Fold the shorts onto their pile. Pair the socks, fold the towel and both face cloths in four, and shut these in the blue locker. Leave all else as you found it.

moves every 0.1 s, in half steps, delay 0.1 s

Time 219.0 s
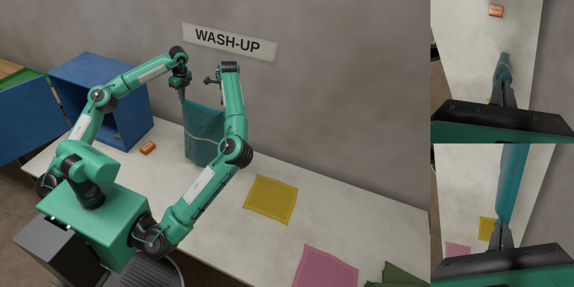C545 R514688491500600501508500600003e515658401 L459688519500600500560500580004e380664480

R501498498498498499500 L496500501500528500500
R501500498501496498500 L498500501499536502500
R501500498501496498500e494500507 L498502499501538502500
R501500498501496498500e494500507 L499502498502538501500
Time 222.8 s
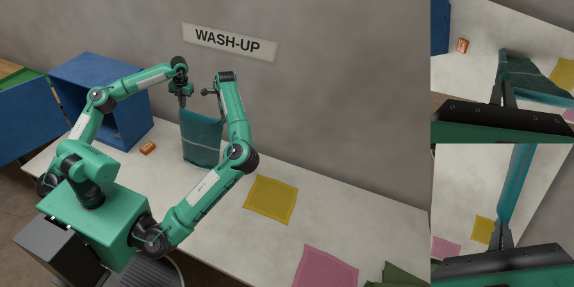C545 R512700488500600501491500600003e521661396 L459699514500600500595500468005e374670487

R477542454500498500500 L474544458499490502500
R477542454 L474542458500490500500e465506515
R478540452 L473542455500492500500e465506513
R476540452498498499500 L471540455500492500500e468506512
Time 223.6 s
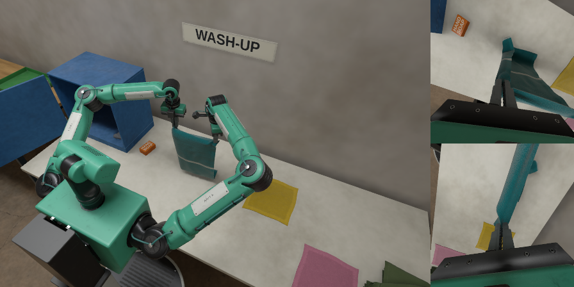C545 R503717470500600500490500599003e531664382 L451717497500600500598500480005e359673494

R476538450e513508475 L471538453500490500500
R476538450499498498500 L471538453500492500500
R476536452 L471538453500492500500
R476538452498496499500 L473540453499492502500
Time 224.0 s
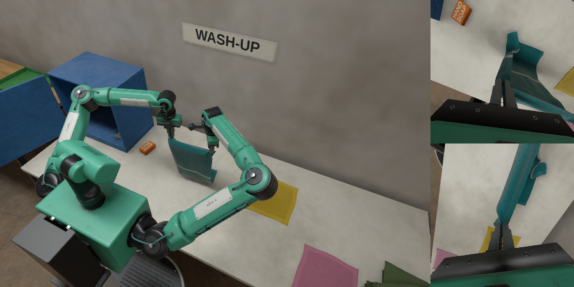C545 R498726461500600500489500599003e534666375 L446726487501600500599499486005e353674495

R476538452 L473540453499490502500
R476538450 L472540451499490502500
R476536450e510508478 L472538451500492500500
R474536449e508506479 L472538451500492500500
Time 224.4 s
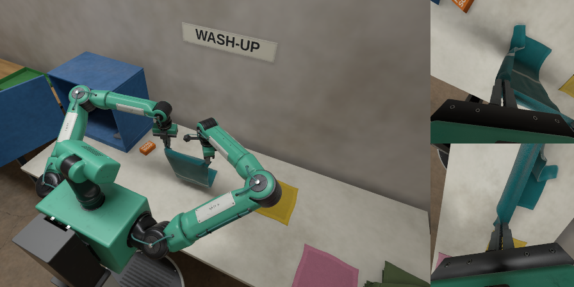C545 R493734452500600500488500599003e537669371 L441734478500600500600500493005e351676496

R474536449500498500500 L471538453500492500500
R476538450 L471538453499492502500
R476538452 L471538453499490502500
R476536450 L472536451499490502500
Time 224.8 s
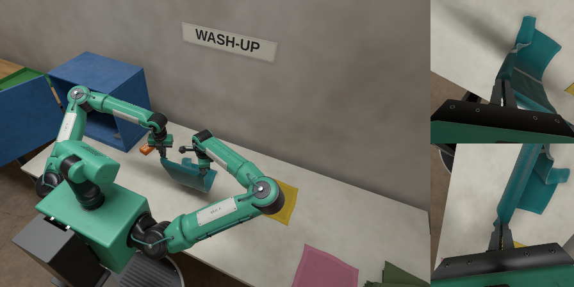C545 R488742442499600500487500599003e540671366 L436742469500600501600500498005e349676497

R474536449499496498500e508508488 L472536451498492499500
R476534452e505506491 L473534455500492500500
R484522469e503504497 L479522469
Re504504499 L489508487
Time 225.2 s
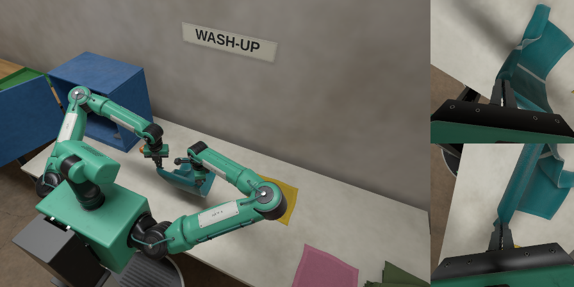C545 R484749433500600500486500599003e541673363 L432749459500600500600500505005e349677497

hold
hold
hold
hold
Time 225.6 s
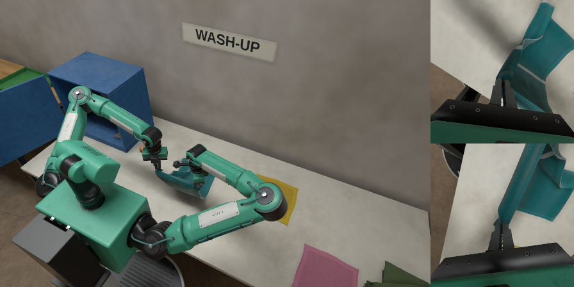C545 R483750431500600500486500599003e541674363 L431750458500600500600500506005e350677497

hold
hold
hold
hold
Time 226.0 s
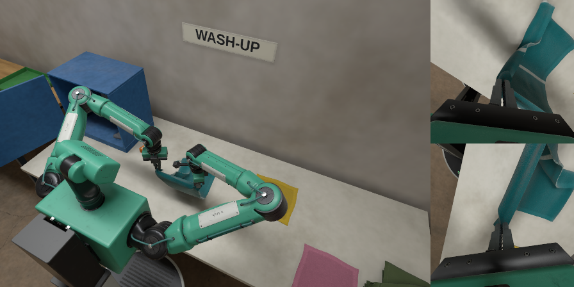C545 R483750431500600500486500599003e541674363 L431750458500600500600500506005e350677497

hold
hold
hold
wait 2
R490518483496504501500 L488520484495490503500
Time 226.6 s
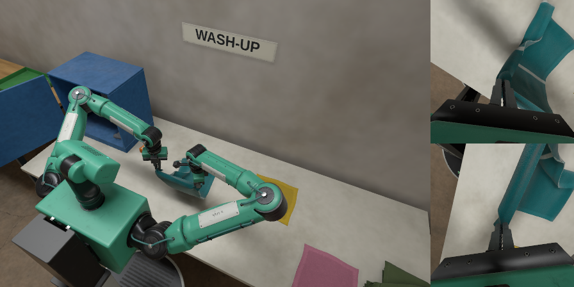C545 R483750431500600500486500599003e541674363 L431750458500600500600500506005e350677497

R484540469493510504500 L481542470493480504500
R481552462491512504500 L477554463490476506500
R481552462491512504500 L478552461492476506500
R479552461489514503500e514538516 L478552461492476508500e517516505
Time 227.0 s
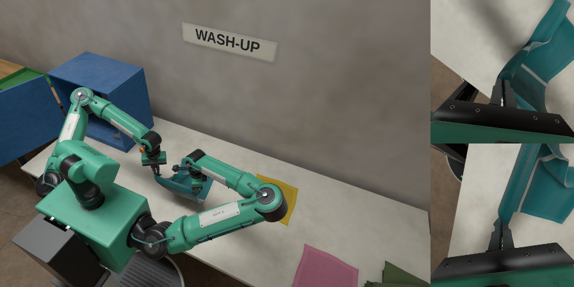C545 R481757427498600496492504600003e543677364 L429757453498600496599502516004e351680498

R481550462489514503500 L477552463492476508500
R481550462489514503500 L479552463492476508500
R481550464489514503500e514546518 L478552465492476508500
R480552466489512503500e516550519 L478554465492476508500
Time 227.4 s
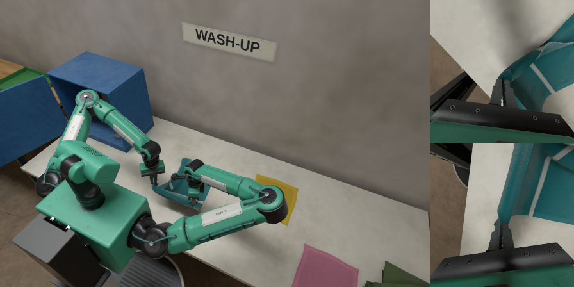C545 R477768419494599489501511599003e545683367 L425768446494599489594509533004e355684499

R482554466489512503500 L480554466492476508500
R482552468489514503500 L482552468494476509500
R482552468489514501500e509552519 L479552469494476509500
R482552468489514501500e507556519 L480554468493476511500
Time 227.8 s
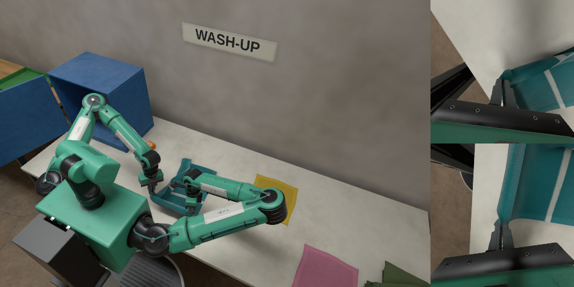C545 R474780413491598482510519598003e547692370 L422779439491598482586517548004e359690500

R484554469489514501500e508550515 L483556471493476511500
R485552471487514501500e506556516 L483556471493476511500
R485554473487514501500e506558514 L483554472493478511500
R485556473489514501500 L483556472495478511500e530518498
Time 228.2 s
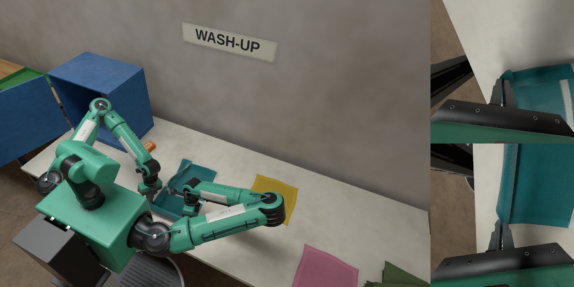C545 R471791406488596475519527595003e549703373 L418791433487596475575526561004e363697501

R486552475489512501500 L486552475495478511500e556468476
R490532483 L492532485e551454472
L497512497499494502500e520474487
Le503498497
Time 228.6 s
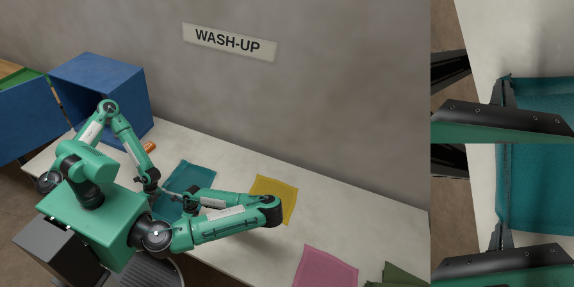C545 R468801402485594470526533591003e549711377 L416801428484594470564533569004e373695498

L496500501500500500500
hold
hold
hold
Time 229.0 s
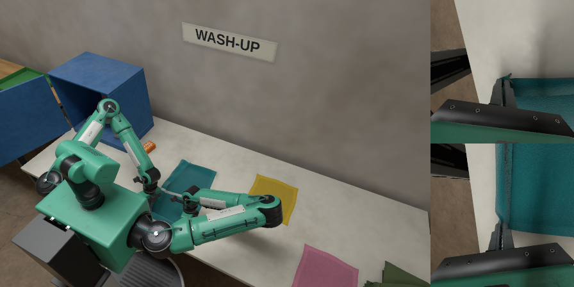C545 R468801402485594470526533591003e549711377 L416801428485594469564533569004e373694497

R500500500
hold
R500500500498502499500
hold
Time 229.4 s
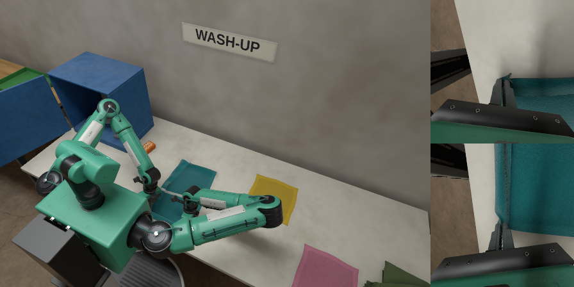C545 R468802402485594470525533591003e549711376 L416801428485594469564533569004e373694497

R499498498
R497496497500500500510 L496498499500500500508
R495494495500500500509 L495496496
R495492495500500500511 L493494494502500501518e505490495
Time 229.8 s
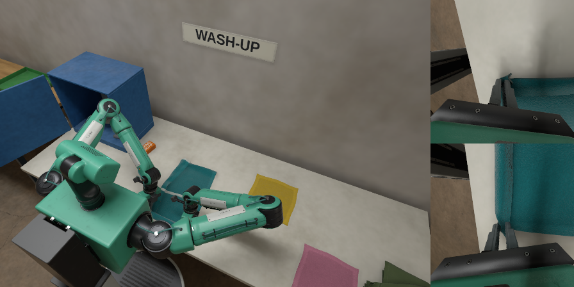C545 R468801402484594470526534591013e549711376 L416801428485594469564533570012e373694497

R496492493 L496492493e508484494
R496492493500500500520 L496492493501502498512e506484493
R494492492 L496494493e504486495
R499476504503502497500 L497472503502500499500e494466490
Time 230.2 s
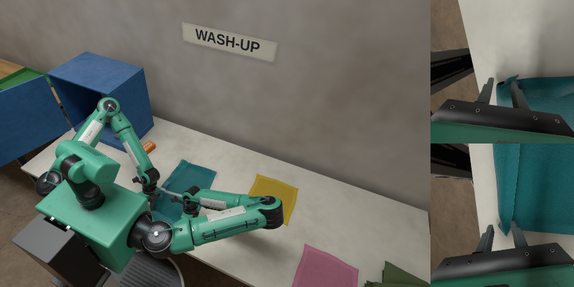C545 R468800400484594470526534591036e550711375 L415800427485594470564533569036e374691496

R507446521508504494500 L506436516509496496500e477436485
R516428542513508491503 L518410534514496494503e459422485
R520430557513508489500 L522408548514496494500e448430486
R524442571513508489500 L529416562514496494500
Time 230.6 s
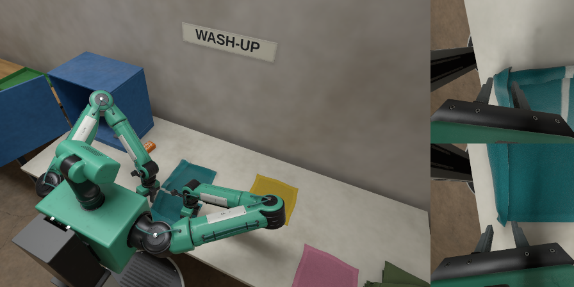C545 R470789406487596476531527591039e550705372 L418787431488596476564526573039e371679493

R528452580513508491500 L534426574514496494500
R529460583513508491503 L539432579514496494503
R531466585513508491500e490476522 L540438581514496494500
R530470587515508492500e489476524 L539444583514496494500
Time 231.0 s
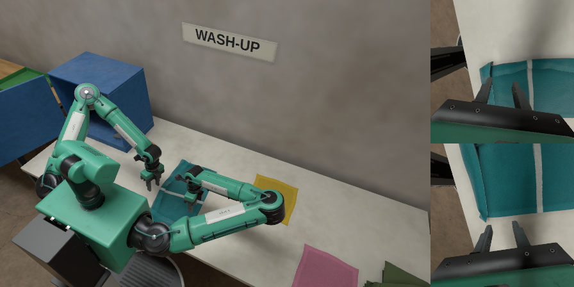C545 R476780423493599485537516591042e548699373 L425772447493599486562516577042e360669491

R530472589515508492500e489480526 L540448588516496494500
R532478589515508492503e488486530 L542452590517496492503
R532480589515506492500e487488532 L544456591515496492500
R524484571512506493500 L534466572512498495500
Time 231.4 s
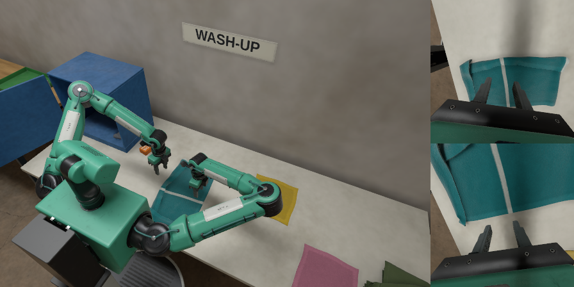C545 R484775441498600495543505590045e546694379 L434761465498600496560504580045e356664489

R509490536 L517484536
R500496506 L502494507502500499500
hold
L497498497
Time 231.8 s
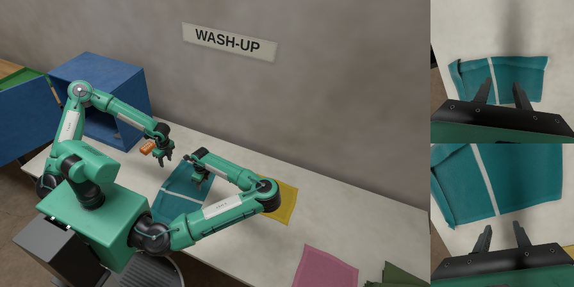C545 R486773448500600499545501589045e545693382 L438758473500600500560500580045e355664489

hold
hold
R498500499 L498502499
hold
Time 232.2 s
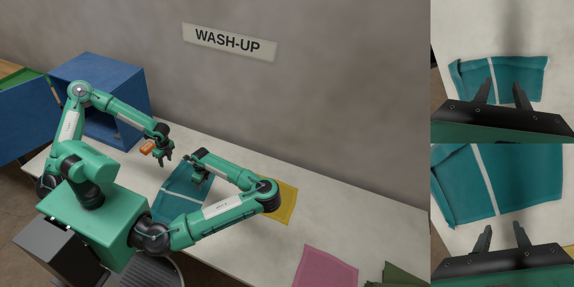C545 R486774448500600499545500589045e545693382 L438758473500600500560500580045e355664489

R496498499
hold
hold
B499500500
B491499499
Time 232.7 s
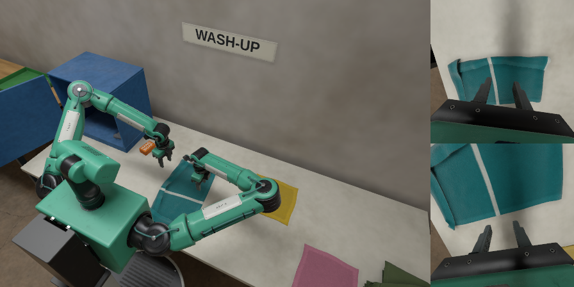C545 R486774448500600499545500589045e545693382 L438759472500600500560500580045e355664489

B476496498
R495496495502500501500 B460494496
B451492495
B450493495
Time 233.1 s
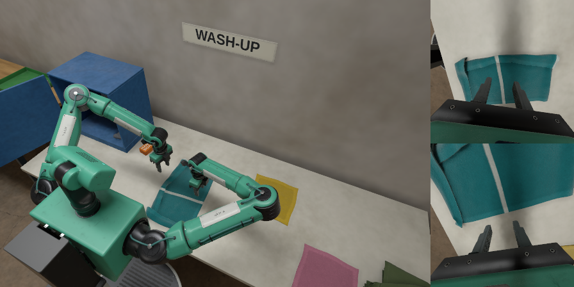C545 R483774437500600500546500589045e542693372 L435759462500600500561501580045e353664480

R500500500 B457494496
B472496498
hold
hold
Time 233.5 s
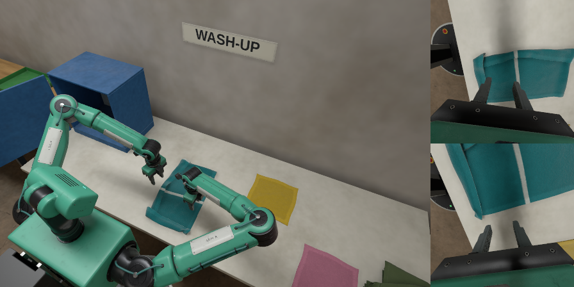C545 R479773420500600501547500588045e537694354 L431758445500600500561500579045e350664464

L501502504
hold
hold
hold
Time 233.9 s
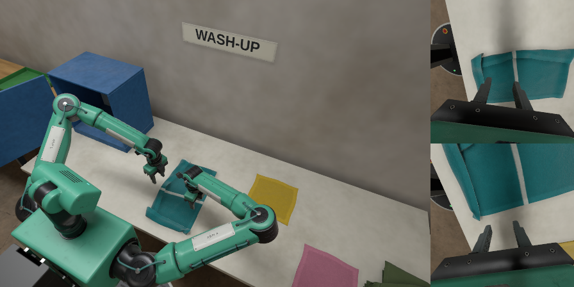C545 R479774422500600500547500588045e537694354 L432759447500600500561500579045e350664464

hold
hold
hold
hold
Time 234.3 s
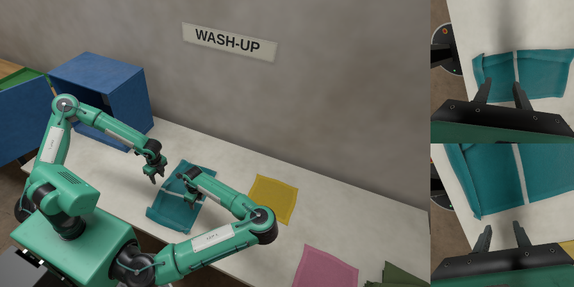C545 R479774421500600500547500588045e537693354 L432759446500600500561500579045e350664464

R500504508 L501512490500516500500
R502512521500498500500 L503526482500530500500
R505518528 L506536479500538500500
R505520526500498500500 L506536479500538500500
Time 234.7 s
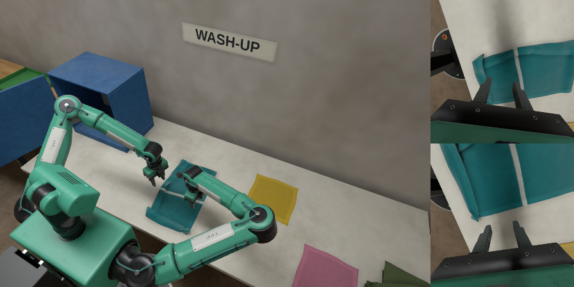C545 R480776424500600500546500589045e537694355 L432762444500600500571500570045e351666465

R506518524 L506534479500538500500
R504518524500496500500 L504532478500538500500
R504518524 L503532480501538498500
R503520526502498499503 L505534481501538498500
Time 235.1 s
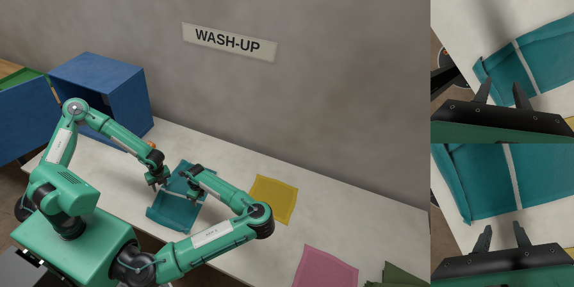C545 R481780430499600499544501590045e536697360 L434770440500600500588500548045e356671467

R504520524502498499500 L505534481500538500500
R504520522 L505534481500536500500
R504520522500498500500 L505534481500536500500
R502524521500498500500 L503536480500538500500
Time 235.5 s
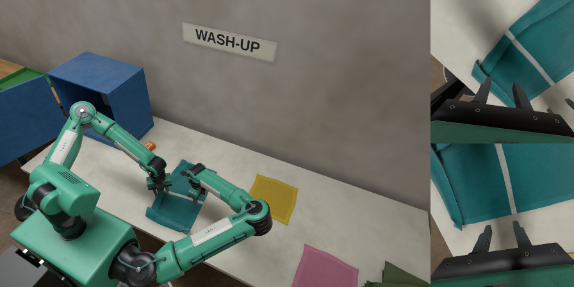C545 R483784435500600500543500590045e535699364 L436777436500600500597500523045e361676468

R502524521500496500500e491512525 L505536483500538500500
R503524519e492510523 L505536483500538500500
R504524518e492512521 L505536483500538500500
R502528515500498500500 L504536485500538500500
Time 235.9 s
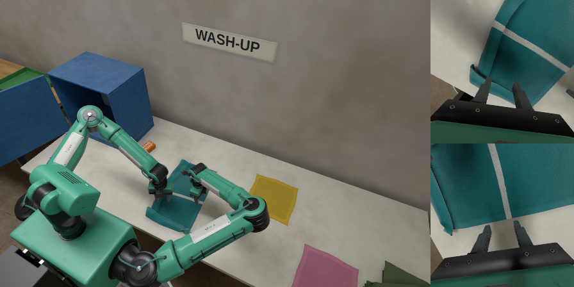C545 R484790439500600500541500591048e534701368 L437785433500600500600500495045e366682469

R502528515 L504536485500536500500
R502528515501498498500 L506536487501536498500
R501528511501498498500 L504536486500538500500
R499530510502496501500 L503538488500536500500e523526498
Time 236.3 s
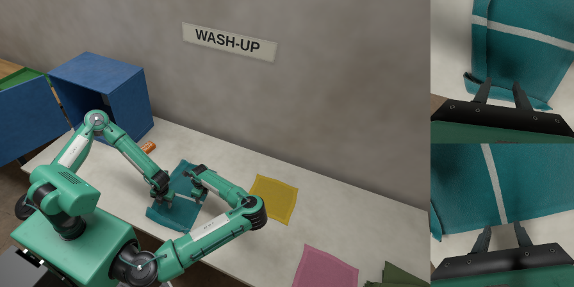C545 R485796442500600500540500592048e532705371 L439793430500600500595500469045e370688470

R500542508502496501500 L508552488500524500500
R500550506500496500500 L509560488501512498500
R499536504 L505544491
hold
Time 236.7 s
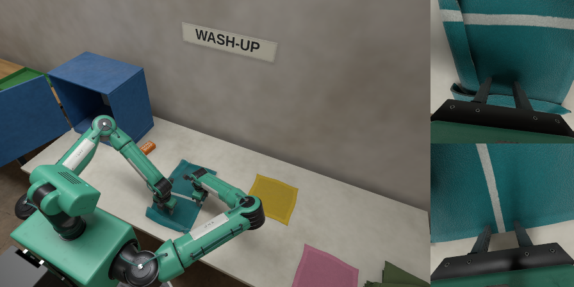C545 R485805444500600500537500593048e532709374 L441804427500600500589500454045e376695469

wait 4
L498498499
hold
hold
L490498485
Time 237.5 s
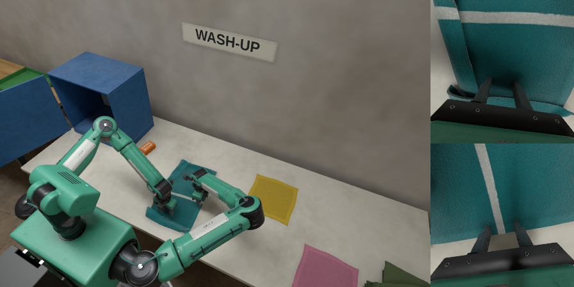C545 R485806444500600500537500593048e531710375 L440804427500600500589500455045e377697469

L481498470
L477498463
L479498463
L479498461
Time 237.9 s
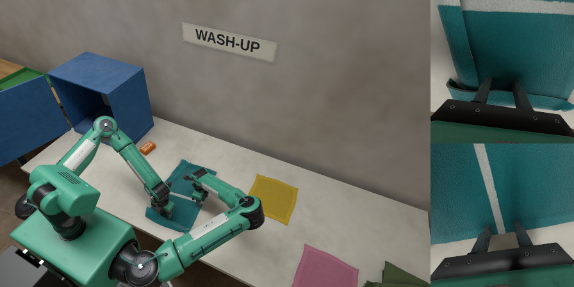C545 R485806444500600500537500593048e531710375 L438804423500600500589500455045e378696468

L479500461
L477500463
L477498463
L477498463
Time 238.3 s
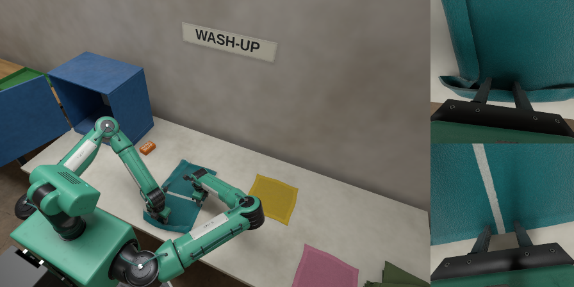C545 R485806444500600500537500593048e531710375 L434804415500600500589500455045e380695467

L479500463e515496490
L479500463
L479498461
L478498461
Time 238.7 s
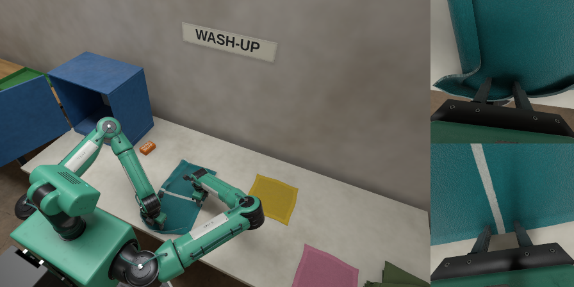C545 R485806444500600500537500593048e531710375 L430804407500600500589500455045e383694465

L478494465
L483462485
L488430507
L489418532e438440516
